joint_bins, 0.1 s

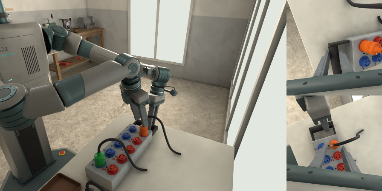R joints 82 2 -74 72 -103 87 1, 685 128 136, 10 23 -97, 92 -40 0, 47. L joints 58 37 -51 85 -103 93 39, 676 234 30, 1 -32 -95, 2 -95 32, 30. Torso joints 663. Camera 993 -405 587, -43 77 -48, 86 51 3

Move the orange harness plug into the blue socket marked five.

126 127 126 126 126 125 127 93 128 128 128 128 128 128 128 1 128
